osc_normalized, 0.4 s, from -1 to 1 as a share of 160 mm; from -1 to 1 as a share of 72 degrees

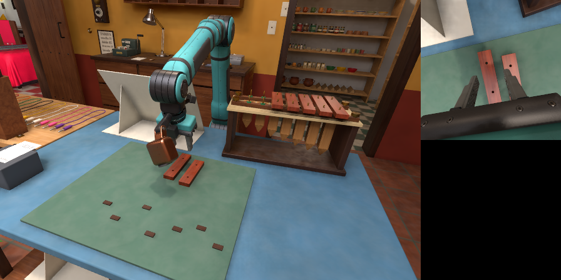R 691 -154 875, -31 10 -95, 29 96 0, 48. Base. Camera 1351 -55 1248, -88 -1 -47, -3 100 4

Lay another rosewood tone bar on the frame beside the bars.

[0.010, -0.037, -0.184, 0.003, 0.000, -0.001, 0.12, 0.000, 0.000, 0.000]
